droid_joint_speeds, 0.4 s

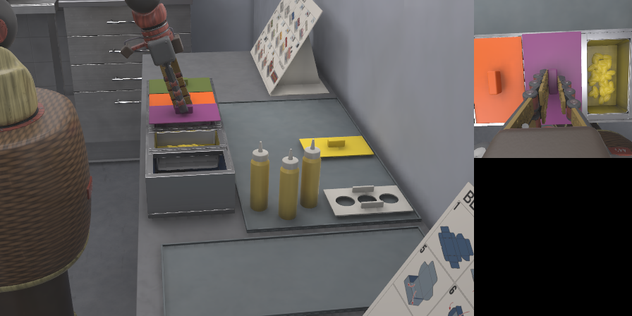R joints -32 -13 55 111 -32 15 60, 410 196 147, 28 2 -96, 5 -100 0, 15. Torso joints 355. Base. Camera 424 -1225 749, 8 88 -47, 100 -8 1

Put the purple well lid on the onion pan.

[0.00, 0.05, 0.06, -0.04, -0.15, -0.05, 0.15, 0.93, 0.005, 0.000, 0.000, 0.000]
